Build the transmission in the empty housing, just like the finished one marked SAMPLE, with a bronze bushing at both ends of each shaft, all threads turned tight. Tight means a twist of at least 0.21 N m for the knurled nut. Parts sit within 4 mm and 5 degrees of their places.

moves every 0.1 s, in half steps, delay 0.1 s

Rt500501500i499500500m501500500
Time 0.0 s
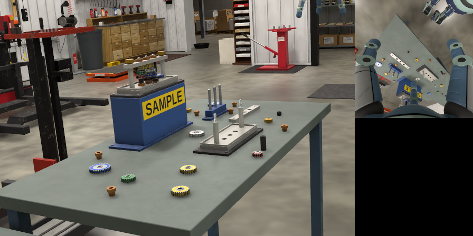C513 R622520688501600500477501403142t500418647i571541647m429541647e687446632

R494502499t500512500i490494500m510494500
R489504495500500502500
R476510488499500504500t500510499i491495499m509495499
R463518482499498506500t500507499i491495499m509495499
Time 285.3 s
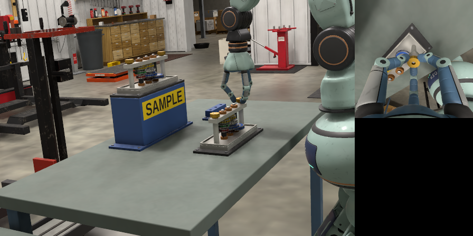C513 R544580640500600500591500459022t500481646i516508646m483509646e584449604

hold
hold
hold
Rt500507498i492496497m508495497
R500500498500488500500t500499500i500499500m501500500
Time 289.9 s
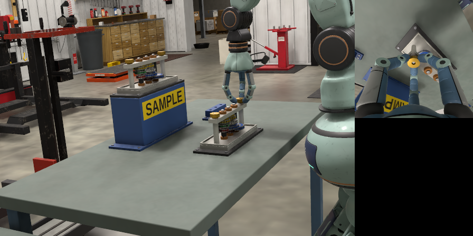C513 R544580639500600500450500413022t500481646i516509646m484510647e584449604

R500498500500616498500
R502498500500616498500
R502500500500618500500
R502498500500618500500
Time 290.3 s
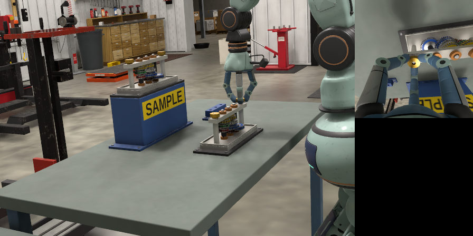C513 R544580639500600500401500483022t500482646i516509646m484511647e584449604

R502498500498618500500
R502498500498616500500
R502498500500618500500
R502498499500616500500t500513495i483491491m515487491
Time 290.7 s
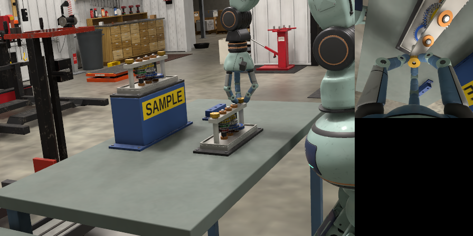C513 R544580639500600500424500565022t500482646i517509647m485511647e584449604

R502498499500616500500
R502498500500618500500
R502498500500616500500
R502498499500618500500
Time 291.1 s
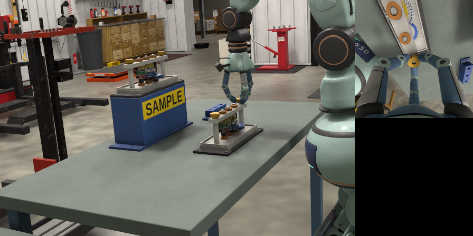C513 R544580639500600500502500600022t500481647i517509647m484510647e584449604

R502498499500618500500
R502498499500616500500t500513494i482491490
R502498499500618500500
R502498499498618500500
